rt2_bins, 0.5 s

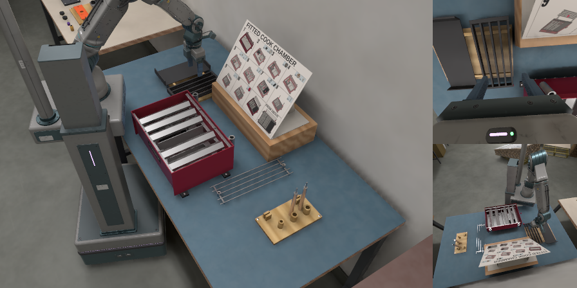R 159 -444 170, -1 0 -100, -91 -40 1, 74. Base. Camera -1284 -351 1252, 67 -9 -74, -13 -99 0

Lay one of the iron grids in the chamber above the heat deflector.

0 152 127 106 128 129 130 83 128 128 128
